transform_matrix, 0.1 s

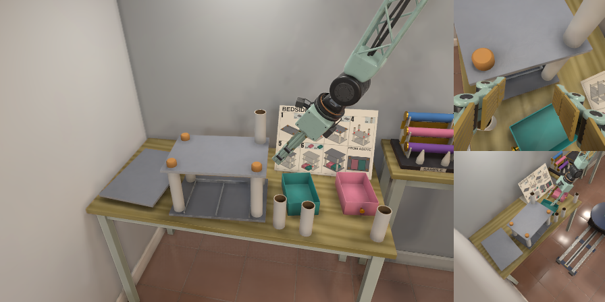R 799 -451 273, 49 -27 -83, -39 -92 7, 76. Base. Camera 755 493 876, 22 -82 -54, -97 -23 -5
matrix: 0.779 -0.389 0.492 0.799 -0.290 -0.919 -0.267 -0.451 0.556 0.065 -0.829 0.273; gripper: 0.076
base: 0.000 0.000 0.000

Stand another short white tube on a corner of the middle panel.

matrix: 0.781 -0.329 0.530 0.779 -0.241 -0.943 -0.231 -0.416 0.576 0.053 -0.816 0.236
